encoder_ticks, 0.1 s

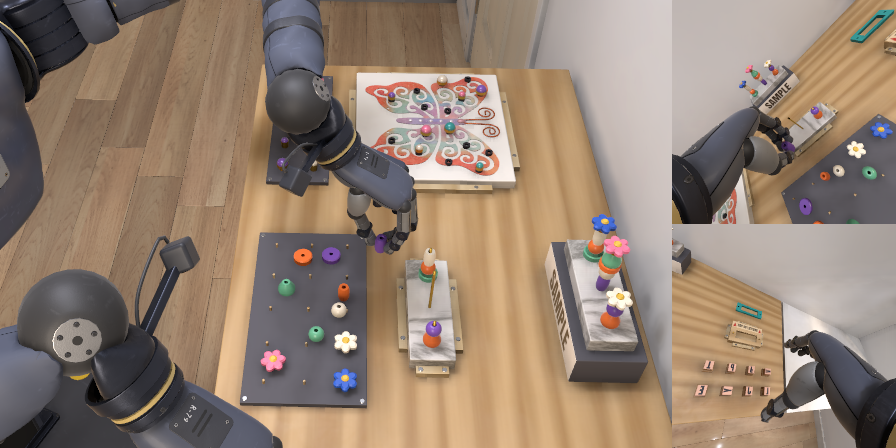R joints 96 45 -75 102 -113 87 -125, 587 -186 243, 0 0 -100, 100 0 0, 96, tips 15 -12 123, 21 106 124, 4 106 125, -13 107 122, -28 104 102. L joints 109 52 -112 116 60 -72 84, 550 228 123, 0 1 -100, -97 -24 0, 6, tips 15 -37 124, 24 -61 125, 6 -55 125, -10 -41 57, -22 -41 52. Torso joints 620. Camera 782 -426 890, -28 62 -73, 91 41 0
3139,2559,1191,3213,765,3037,629,96,15,-12,123,21,106,124,4,106,125,-13,107,122,-28,104,102,3283,2638,777,3363,2727,1227,3006,6,15,-37,124,24,-61,125,6,-55,125,-10,-41,57,-22,-41,52,620

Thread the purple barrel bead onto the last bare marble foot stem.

3138,2559,1191,3213,764,3036,629,96,15,-12,123,21,106,124,4,106,125,-13,107,122,-28,104,102,3271,2623,784,3257,2771,1333,2841,0,16,-46,121,22,-53,123,6,-51,123,-10,-42,56,-22,-42,51,621
